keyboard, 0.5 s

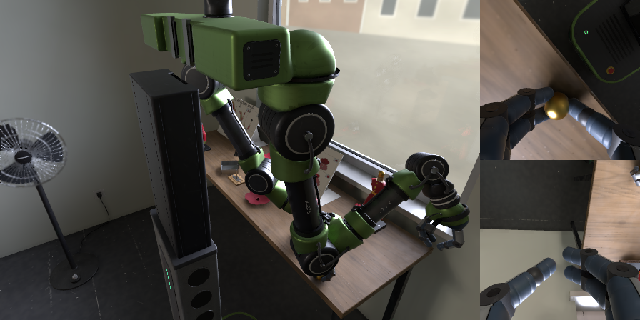R 524 595 582, 14 98 11, -62 0 78, 7, tips 0 -13 145, 12 11 146, -12 11 147. L 281 921 742, 0 100 0, -97 0 24, 13, tips 0 15 145, 12 -15 146, -12 -15 146. Base. Camera 1737, -1 49 87, 100 2 0

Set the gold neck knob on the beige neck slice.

L> d25 r18 w18 i1 e8 j4 x13
